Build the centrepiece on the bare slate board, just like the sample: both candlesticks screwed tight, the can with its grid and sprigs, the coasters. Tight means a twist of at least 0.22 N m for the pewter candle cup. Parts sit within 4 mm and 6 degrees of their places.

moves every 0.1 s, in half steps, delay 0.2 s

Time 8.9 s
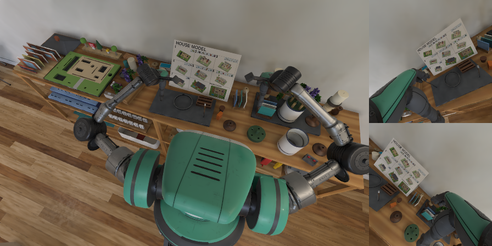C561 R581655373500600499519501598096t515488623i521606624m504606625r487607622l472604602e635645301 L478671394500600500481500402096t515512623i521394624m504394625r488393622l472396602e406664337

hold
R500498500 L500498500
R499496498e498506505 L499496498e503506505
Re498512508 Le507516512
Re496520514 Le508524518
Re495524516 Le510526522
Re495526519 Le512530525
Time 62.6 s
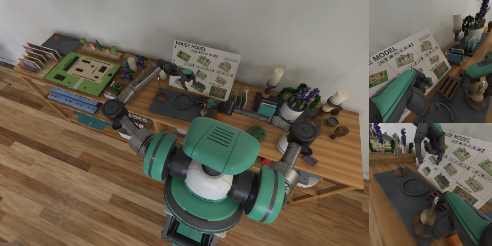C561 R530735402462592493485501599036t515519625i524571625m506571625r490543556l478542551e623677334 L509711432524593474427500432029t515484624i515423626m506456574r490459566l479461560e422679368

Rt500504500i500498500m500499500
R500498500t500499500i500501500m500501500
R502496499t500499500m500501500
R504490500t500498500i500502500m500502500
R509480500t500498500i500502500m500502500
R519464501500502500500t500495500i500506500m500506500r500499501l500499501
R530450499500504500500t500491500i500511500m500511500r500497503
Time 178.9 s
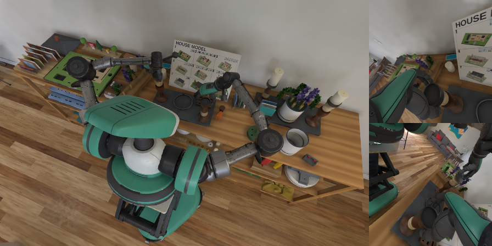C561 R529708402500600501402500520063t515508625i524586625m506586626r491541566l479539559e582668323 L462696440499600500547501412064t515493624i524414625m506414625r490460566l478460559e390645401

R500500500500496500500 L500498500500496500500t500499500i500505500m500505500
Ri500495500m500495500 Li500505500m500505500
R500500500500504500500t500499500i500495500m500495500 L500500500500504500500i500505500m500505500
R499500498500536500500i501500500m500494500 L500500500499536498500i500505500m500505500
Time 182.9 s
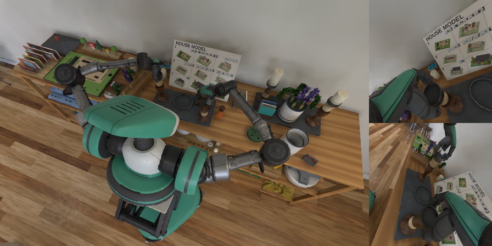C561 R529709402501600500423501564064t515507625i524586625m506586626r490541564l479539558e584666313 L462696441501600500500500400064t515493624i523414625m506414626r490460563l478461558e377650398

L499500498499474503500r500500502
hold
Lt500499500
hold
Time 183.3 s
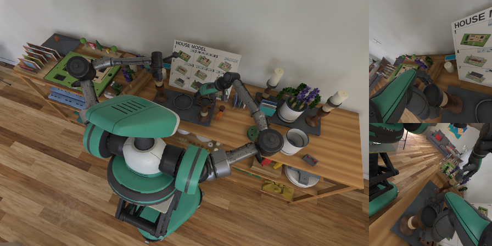C561 R529709402499600500402499521064t515507625i523586625m506586626r490540566l479539559e582668323 L463697441500600500547500412064t515493624i523414625m507414626r490460565l479461559e390645401

Rm500499500 Lm500501500
R500500500500498500500t500504500i500495500m500495500 L500500500500498500500t500495500i500505500m500505500
R500500500500494500500 L499500498500496500500
R499500498500496500500t500504500i500495500m500495500 Lt500499500m500505500
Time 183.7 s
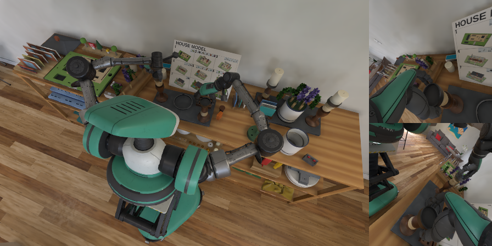C561 R529709402500600500402500521064t515507625i523586625m506586626r490541566l479539559e582668323 L462697441499600500547501412064t515493624i523414625m507414626r490460566l479461559e390645401

R500500500500502500500t500499500i500495500m500495500 L500500500500502500500t500501500i500505500m500506500
R500500500500534500500i500495500m500499500 L500500500500532500500i500505500m500506500
R502500499499576498500t500501500i500499500m500499500e513490442 L499498498500576500500i500505500m500501500e431522484
R501498497500602500500t500507500i500498500m500497499r500500499l500500499 L500498496500602500500i500505500
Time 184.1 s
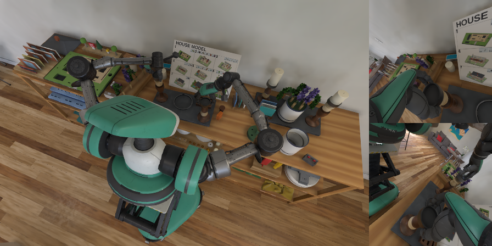C561 R529709402500600500402500519056t515509625i523580625m506581626r490541566l479539559e582668323 L462697440499600500548501412057t515492624i523419626m506420626r490460566l479461559e390645401

R501498497503608501500t500512499i499495499m500494498r500500497l500500497 L500498496500608500500t500494500i500501500m500503499e410546475
R502498499503606501500t501513499i499494499m500492498l501500497 L503500496500606500500t500489500i500505499m500506498r500499498l500500498
R502498499503602501500t502513499i499492499m500491498r500500497 L503498496501602497500t500485499i500508499m500509498r500500497l501500497
R499498498503602501500r500500497l501501498e494468497 L501498497501600497500t501487499
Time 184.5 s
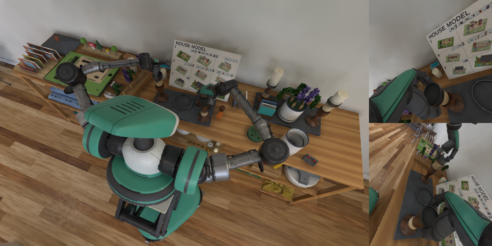C561 R529709402500600499432501573054t514511625i524580625m507581625r490541565l479539558e585666311 L462697440499600500488500401056t515492624i524421626m506421626r490460566l479461559e375651397

R499498498500604500500t501512499l500500498 L501498497501604497500r500500497l501499497
R501498497500608500500r500500497l500500498 L500498496502608499500r500500497
R501498497502610499500r500500497l500500498e467448567 L500498496502610499500t501489499i499509499l500500498e506520515
R501498497502610499500 L498498497500610500500r499500497l500500498
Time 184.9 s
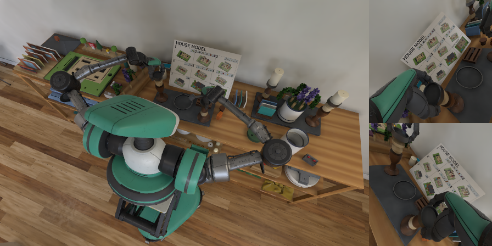C561 R529709402500600499498501600053t515512624i524580625m507581625r490540561l479540555e583660310 L463697440499600500424499434054t515490624i524420626m506421626r491460563l479461556e365661395

R501496497500612500500r500501497l500501498e443444590 L498498497500610500500
R499496498500614500500 L498498497499614498500r500499497l500499498
R499498498499614498500e430462588 L498498497500616500500e582502548
R498498497499608498500t499513499r499501499l500501499e426460572 L498498497498610501500
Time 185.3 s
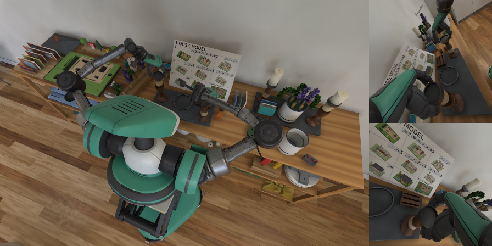C561 R530709402499600500570501572053t516511625i524580625m507580625r491541558l479540553e575650326 L463697440499600501400499507054t515489624i524420626m506421626r490460559l479460554e370664399

R498496497501572497500 L498498497498574501500r499499499l500499499
R499496498502530499500 L496498497498532501500
R498496497500506500500r500501499
Lr500499499
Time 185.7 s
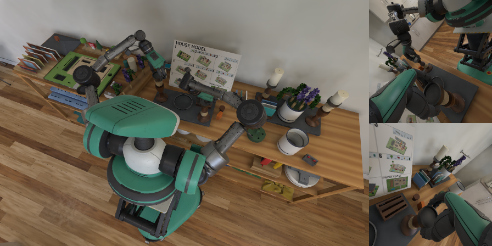C561 R530709402500600500600500509053t515511625i524579625m507580625r490542557l478541551e562643340 L463697440501600500429500570054t515489624i524420626m506421626r490459557l479459552e385665407

hold
L497498499500500500500
hold
hold
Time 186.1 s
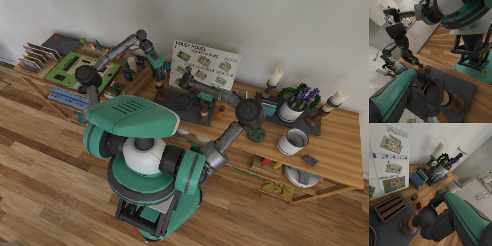C561 R530709402500600500600500506053t515511625i524579625m507580625r490543556l478541551e562643341 L463697440501600500431500573054t515490624i524420626m506421626r490458556l478458551e386665408

hold
R497496499500502500500t500512499i499494499m499493499 L496498500500502500500t501490500i499508499m500508498
R497498499500496500500t500505500i500497500m500497500e492484493 L495498498498496501500t501496500i499504500m500504499
R497498499500458500500t500499500i500501500m501500500e509478467 L494498501498458501500t500501500i500499500m500499500
R497498499500414500500t500499500m501501500 L494498501498414501500t500501500
R496498497500390500500t500498500i500502500m500502500 L495498498500388500500t500502500i500499500m500499500
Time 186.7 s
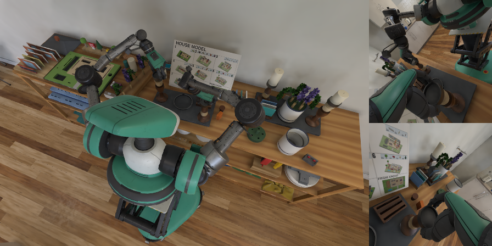C561 R530709402500600499600500506054t516511625i524579625m506580625r490543556l478541551e561642340 L463697440501600500431501573054t515490624i524420626m506421626r490458556l478458551e386665408

R499498498500384500500t500498500i500502500m500502500 L497500499500384500500t500503500i500499500m500499500e418492448
R498498501500386500500t500496500i500503500m500503500 L498498501499386498500t500504500i500497500m500498500
R498500501502390499500t500498500i500503500m500503500 L498498501499388498500t500502500i499496500m500495500r500500503l500501502
R499500498500392500500i500503500r500500501l500500501 L500498500499390498500m500495499r500501504l501502505
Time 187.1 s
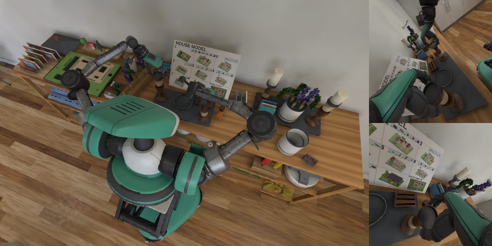C561 R529709401500600499572501569059t516509625i524583625m507583626r490543556l478541551e572645326 L462697440499600501401499512060t515492624i524417626m506417626r490458556l478458551e371664400

R501500497500394500500r500500503e534554435 L502498499499394498500t500499500i500499500m500498499r500502507
R502500499501398502500t499501500r500499503l500498505 L502500499499398498500l500501502
R501500502501402502500r500498507l500499503 L502500499500400500500r500501505l500500502e528456505
R501500502499402503500l501497504 L501500502500402500500r500500502
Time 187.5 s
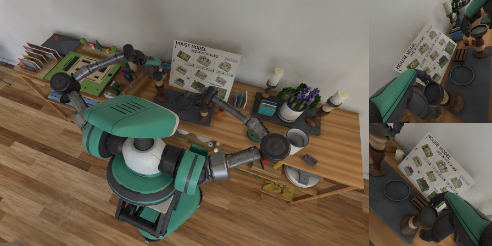C561 R529709401501600499503501600064t516507625i524586625m507586626r490542557l478541552e582657311 L462697440500600500421500438066t515493624i524413626m506413625r490459561l479460555e365661394

R501500502498402501500r500500504l501498503e507538524 L501500502501402502500r500500502
R501500502498400501500i499500500r500500502l501499503 L500500500499398503500l500500502e576446521
R500502500498394501500r500500502 L498500501498392501500
R500498500501394502500 L498498501498394501500e596454519
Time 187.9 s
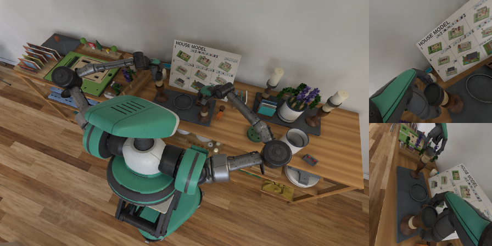C561 R529709402501600500437501578063t515507625i524586625m507586626r490541564l479538557e584665310 L462697440501600500480500402064t515493624i524414626m506413625r490460565l478460557e373652396

R498498501501430502500l500501501 L500500500499430503500
R498498501500472500500
hold
R499498498500500500500
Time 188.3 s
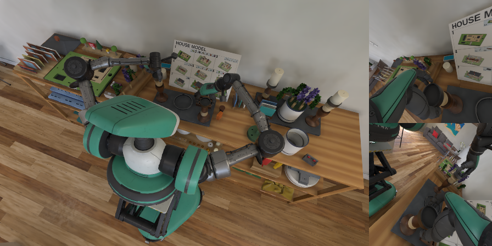C561 R529709402500600500403500523063t515507625i523586625m507586626r490541566l479539559e583668322 L462697441500600501545500411065t515493624i524414626m506413625r490460566l478461559e389644400

Lt500499500
Rt500502500i500497500m500497500 Lt500497500i500502499m500503500
R500500500500498500500t500504500i500495500m500495500 L500500500500496500500t500495500i500504499m500505500
R499500498500496500500i500495500m500495500 L499498498500494500500t500499500i500505500
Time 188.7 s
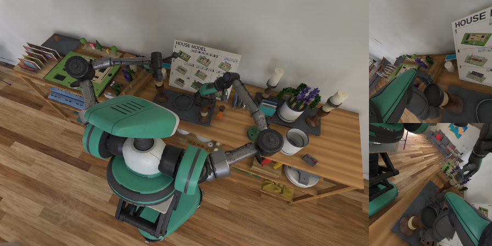C561 R529709402500600500402500521063t515507625i523586625m507586626r490541566l479539559e582668323 L462697440500600500547500412065t515493624i524414626m506413625r490460566l478461559e390644400

R499500498500498500500t500504500i500495500m500495500 L499498498500498500500i500506500m500505500
R500500500500510500500t500499500i500495500m500499500 L500500500500512500500i500505500m500505500
R500500500499550498500t500501500i500499500 L500500500500550500500i500505500m500505500
R502500499499588498500t501506500i500498500m500497499r500500499 L501500497500588500500i499500500m500505500
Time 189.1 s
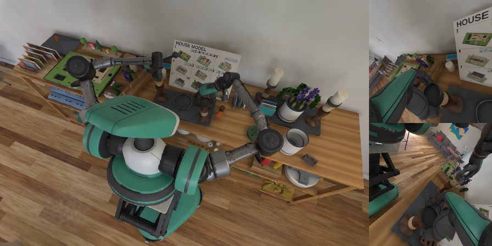C561 R529709402500600500402500519056t515510625i523581625m507581626r490541566l479539559e582668323 L462697440500600500549501413059t515492624i524419625m506418625r490460566l478461559e391643400

R501498497502606499500t501511499i499495499m500494498r500500497l500500497 L500498496500606500500t500496500i499500500m500501500e407542477
R499498498503606501500t501513499i499493499m500492498l501500497 L500498496502606499500t500491500i499503500m500502499r500500499l501500499
R499498498503604501500r500500497e501480465 L501498497502604499500t500487500i500507500m500505499r500500497l501500497
R500498500503602501500t502513499i500492500m500492499r500500497l501501498 L501498497502602499500t500488499i500509499m500507498
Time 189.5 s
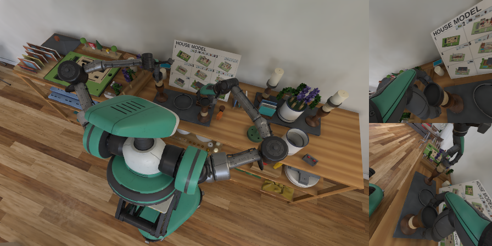C561 R529709402501600499424501565055t515511625i524581625m507581625r490541565l479539559e585667313 L462697440499600500499500400057t515492624i524420625m506421625r490460566l478461559e378649398

R499498498503602501500t502512499l500500498e489464509 L501498497499602498500t501488499i500510499m500509498r500500497
R499498498502606499500r500500497l500500498 L501498497499606498500i499510499r500500497l501499498
R501498497500610500500i499493499r500500497l500500498 L501498497501608497500l501499498
R501498497500610500500e462446574 L498498497502610499500r500500497l500499498e513518518
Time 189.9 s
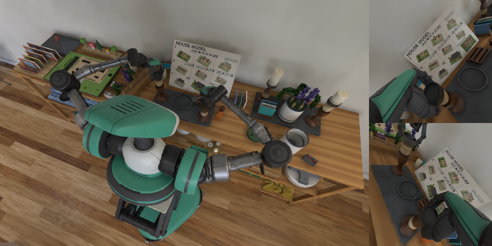C561 R529709402500600500487500599054t514512624i524580626m507581625r490540561l479540555e584662309 L462697440499600500432499426054t515489624i524420625m506421625r490460563l479460556e366659394

R499498498502610499500r500501498l500501498 L498498497500610500500
R499498498501614497500e438446594 L498498497500612500500r500499497l500500498
R499498498499614498500 L498498497499614498500
R499498498499614498500r499501498l500501499e427460582 L498498497500616500500r500499498l500499498e587500548
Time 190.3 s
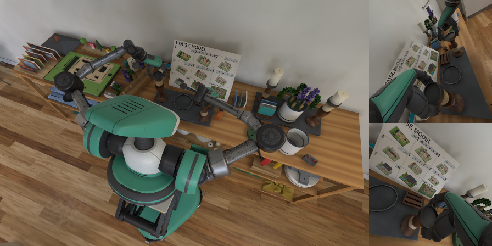C561 R530709402499600500560501580054t515512624i525580625m507581625r490541558l479540553e577652323 L463697440499600501400499495053t515489624i524420626m506421625r490460560l479459554e369664398

R499498498500598500500e433462561 L498498497498600501500
R499496498502556499500 L495498496498558501500r500499499
hold
hold
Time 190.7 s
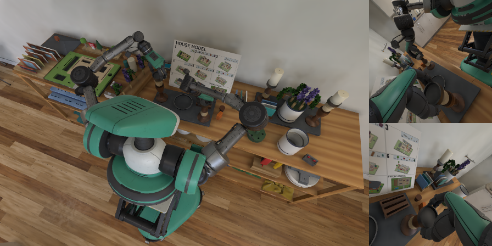C561 R530710402500600500599500514054t515511624i524580625m507580625r490542556l478541551e563644339 L463697440501600500425500567053t515489624i524420626m506421625r490459557l478458552e384664407

Lr499499499l500500499
L497498499500500500500
hold
hold
hold
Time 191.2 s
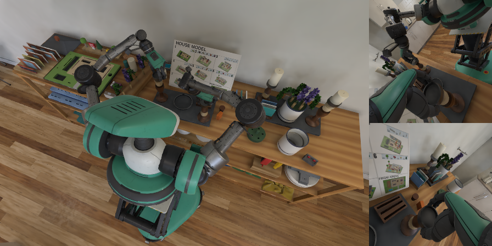C561 R529709402500600500600500506054t515511624i524580625m507580625r490542556l478542551e562643341 L463697440501600500431501573053t514489624i524420626m506421625r490458556l478458551e386664408

L499498498500500500500
hold
hold
L497498499
Rt500513499r500501500 L499498498
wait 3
R499498498500504500500t500512499m500494499 L496498500500502500500t502489500i499508499m500506499r500499500
R497498499500498500500t500505500i499497500m500497500e491484496 L493498499499498503500t501495500i499504500m500503500
R497498499500458500500t500499500i500501500m500501500e507478468 L494498501499458503500t500501500i500499500m500500499r500501500
R497498499500414500500 L494498501500414500500m500499500r500501500
